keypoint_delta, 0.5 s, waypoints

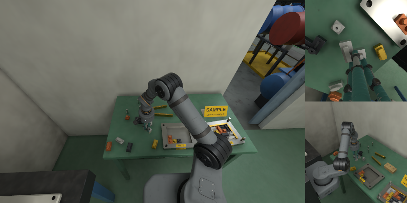R -39 784 486, -1 100 0, 100 1 -9, 22. Base. Camera 1697, 0 72 70, 100 0 0

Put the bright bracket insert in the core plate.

R616479503519500517480500484 B500500500
